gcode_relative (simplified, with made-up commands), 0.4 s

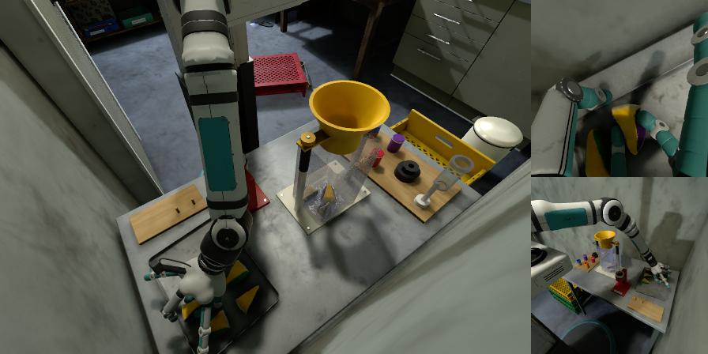R 634 -452 45, 12 -66 -75, -13 73 -67, 42, tips 0 -28 144, 107 -35 134, 19 23 146, -19 23 145, -107 -35 134. Camera 817 -334 673, -50 30 -81, 54 84 -3

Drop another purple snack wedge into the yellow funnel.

G91 G1 X0.0 Y0.1 Z6.7 A0.0 B0.0 C0.0 S52.1
M100 (thumb) 0.0 -3.5 1.7
M100 (index) 3.3 -1.1 -2.7
M100 (middle) 2.6 4.6 0.3
M100 (ring) -2.4 4.4 1.2
M100 (little) -4.0 -1.2 -3.6
